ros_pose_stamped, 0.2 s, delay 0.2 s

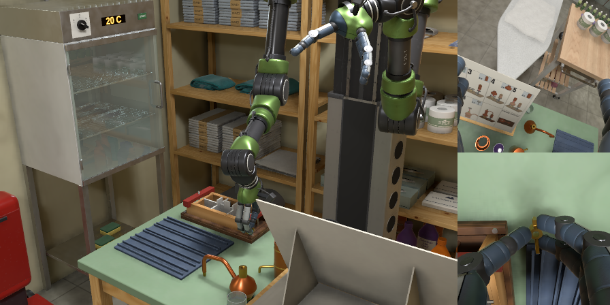R 421 -71 861, 5 1 -100, 98 19 5, 4, tips 0 -11 145, 12 10 146, -12 10 146. L 548 255 1410, 80 10 -59, 31 -91 28, 126, tips 0 75 145, 12 -74 147, -12 -74 147. Base. Camera 1467 817 1626, -69 -63 -36, -67 74 -2
right_pose: {position: {x: 0.4209, y: -0.0712, z: 0.8608}, orientation: {x: 0.635, y: 0.772, z: 0.022, w: 0.015}}
right_gripper: {position: 0.0044}
right_thumb: {thumb_x: 0.0000, thumb_y: -0.0110, thumb_z: 0.1451}
right_index: {index_x: 0.0115, index_y: 0.0104, index_z: 0.1464}
right_middle: {middle_x: -0.0115, middle_y: 0.0105, middle_z: 0.1464}
left_pose: {position: {x: 0.5475, y: 0.2546, z: 1.4097}, orientation: {x: 0.867, y: 0.207, z: 0.450, w: 0.052}}
left_gripper: {position: 0.1261}
left_thumb: {thumb_x: 0.0000, thumb_y: 0.0752, thumb_z: 0.1454}
left_index: {index_x: 0.0115, index_y: -0.0740, index_z: 0.1465}
left_middle: {middle_x: -0.0115, middle_y: -0.0741, middle_z: 0.1465}
base: {forward: 0.0000, left: 0.0000, turn_left: 0.000}

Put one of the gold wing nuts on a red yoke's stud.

right_pose: {position: {x: 0.4073, y: -0.1511, z: 0.9130}, orientation: {x: 0.833, y: 0.523, z: 0.157, w: 0.091}}
right_gripper: {position: 0.0000}
right_thumb: {thumb_x: 0.0000, thumb_y: -0.0044, thumb_z: 0.1426}
right_index: {index_x: 0.0115, index_y: 0.0068, index_z: 0.1450}
right_middle: {middle_x: -0.0115, middle_y: 0.0054, middle_z: 0.1445}
left_pose: {position: {x: 0.5470, y: 0.2536, z: 1.4101}, orientation: {x: 0.867, y: 0.206, z: 0.450, w: 0.052}}
left_index: {index_x: 0.0115, index_y: -0.0741, index_z: 0.1465}
base: {forward: -0.0001, left: 0.0000, turn_left: 0.000}
